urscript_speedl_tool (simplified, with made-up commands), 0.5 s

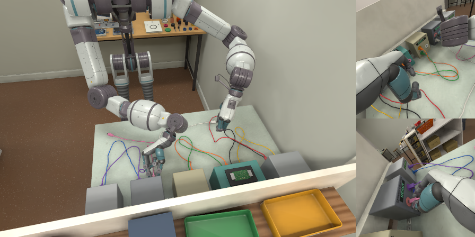R -73 851 398, 8 49 -87, -97 23 4, 0, tips 18 44 153, 26 71 155, 9 56 78. L 230 786 633, -14 99 3, 18 -1 98, 10, tips 24 -37 133, 26 -80 135, 9 -54 93. Base. Camera 943, 3 76 65, 100 -4 0

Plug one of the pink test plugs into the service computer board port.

right: speedl(in_tool([-0.001, -0.001, 0.000, 0.13, 0.25, 0.12]), a=5)
right: rq_move(254)
right: set_thumb([0.000, 0.003, -0.001])
right: set_index([0.000, -0.005, -0.002])
right: set_middle([0.000, 0.000, 0.000])
left: speedl(in_tool([0.000, 0.000, 0.000, 0.00, 0.00, 0.00]), a=5)
left: rq_move(233)
left: set_thumb([0.000, 0.000, 0.000])
left: set_index([0.000, 0.000, 0.000])
left: set_middle([0.000, 0.000, 0.000])
set_base([0.000, 0.000, 0.000])
